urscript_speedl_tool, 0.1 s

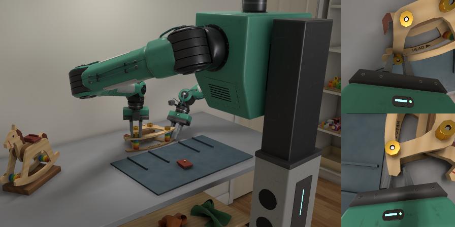R 22 655 1670, -32 83 -45, -82 -1 58, 27. L -143 593 1538, 0 100 -1, 99 0 11, 25. Base. Camera 673, 1 31 95, 100 -2 0

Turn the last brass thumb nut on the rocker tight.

speedl(in_tool([0.000, 0.000, 0.000, 0.00, 0.00, 0.00]), a=5) # right
rq_move(193) # right
speedl(in_tool([0.000, 0.000, 0.000, 0.00, 0.00, -1.75]), a=5) # left
rq_move(173) # left
set_base([0.000, 0.000, 0.00])
